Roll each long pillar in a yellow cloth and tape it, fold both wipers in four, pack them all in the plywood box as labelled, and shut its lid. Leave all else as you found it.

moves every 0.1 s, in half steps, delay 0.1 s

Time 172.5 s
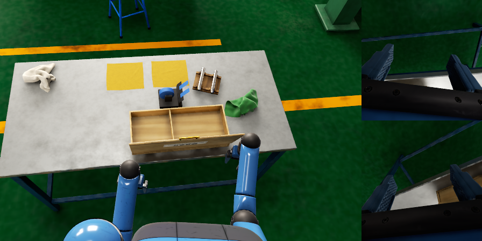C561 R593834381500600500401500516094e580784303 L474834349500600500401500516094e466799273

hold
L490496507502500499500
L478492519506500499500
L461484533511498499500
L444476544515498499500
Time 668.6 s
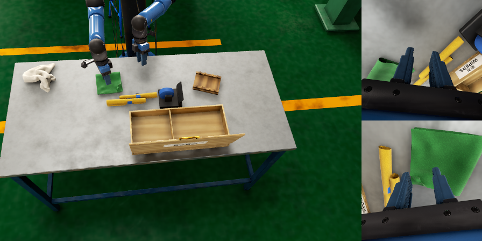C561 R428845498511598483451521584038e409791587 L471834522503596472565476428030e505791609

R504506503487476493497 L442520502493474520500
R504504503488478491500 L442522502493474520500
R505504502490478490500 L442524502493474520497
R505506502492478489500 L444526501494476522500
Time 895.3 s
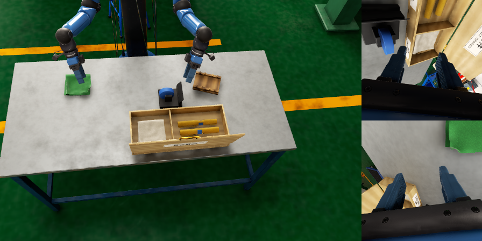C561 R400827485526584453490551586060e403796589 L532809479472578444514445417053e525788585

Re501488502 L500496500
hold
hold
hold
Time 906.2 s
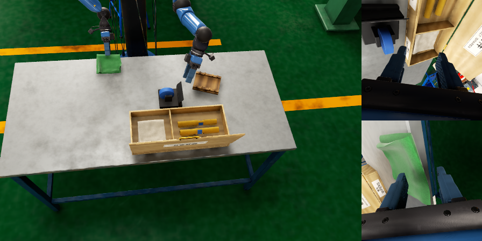C561 R421861554510565425492576565052e364777639 L532809479472578444514445417053e525786585

R505500479
hold
R498500496
hold
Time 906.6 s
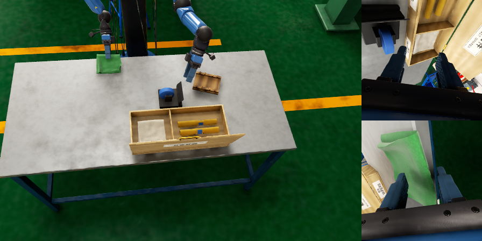C561 R422862551510565425491576564052e370779643 L532809480472578444514445417053e525786585

hold
hold
hold
R499496503500500500493
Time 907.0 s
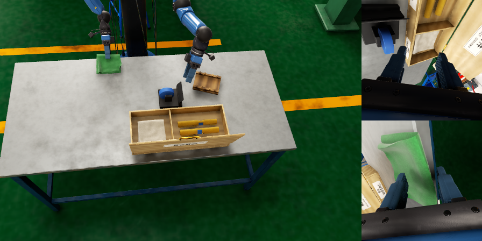C561 R422862551510565425491576564052e370779643 L532809480472578444514445418053e525786585

R498494505500500500485
R498494505
R498494505499500498478
R499492507
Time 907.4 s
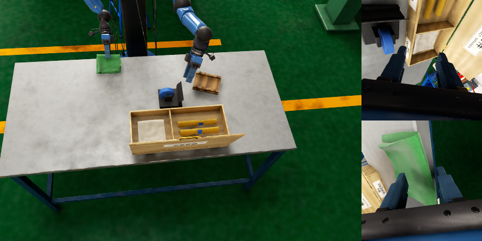C561 R421861552510565425491576564052e367778642 L532809479472578444514445417053e525786585

R499492507500500500472
hold
R499498503
hold
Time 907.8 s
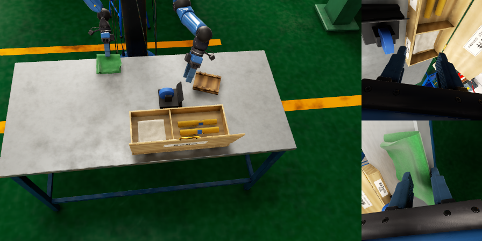C561 R421859553510565425492576564024e365777641 L532809480472578444514445417053e525786585

hold
R500498500
hold
hold
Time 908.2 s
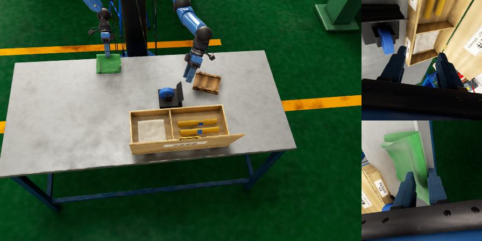C561 R421859553510565425491576564024e364777641 L532809480472578444514445417053e525786585

hold
R499502503500500500476
R498504505
R498504505
R500502504
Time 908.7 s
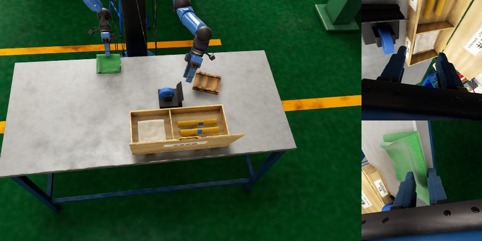C561 R421860554510565425492576564016e363777639 L532809480472578444514445417053e525786585

hold
hold
hold
hold
hold
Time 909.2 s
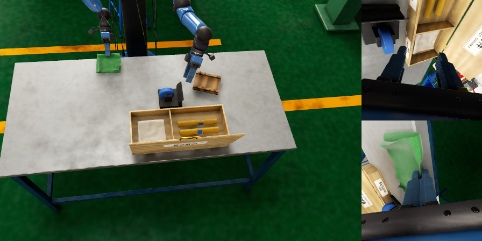C561 R421859554511564424492577564004e362777637 L532809480472578444514445417053e525786585

R498494501505500502500
R498482501511500503500
R499468498515500503500
R502456495517500502500
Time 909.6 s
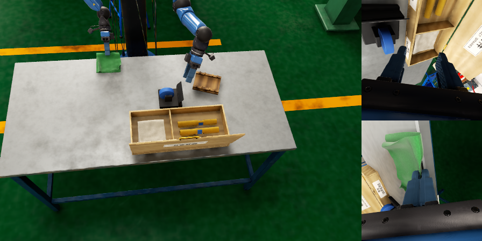C561 R421856554509570429490572569004e366775645 L532809479472578444514445417053e525786585

R503452489517500502500
R504454486517500502500
R504456482516500500500
R505456477516500500500
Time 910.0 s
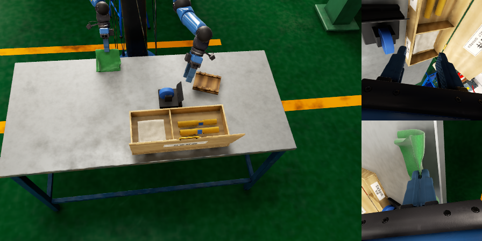C561 R421846551508578438490562578004e378776653 L532809480472578444514445418053e525786585

R506458474515498503500
R505460477515498503500
R506458474512500501500
R507458471507500501500
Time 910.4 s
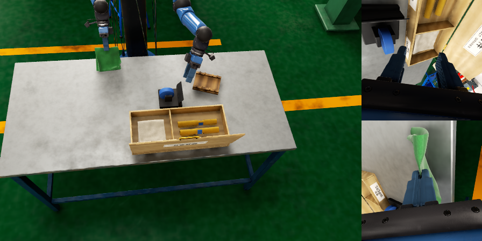C561 R423836545508584447489554584004e387781650 L532809479472578444514445417053e525786585

R507458471507500501500
R508460468507500501500
R509464466505500502500
R510468465505500502500
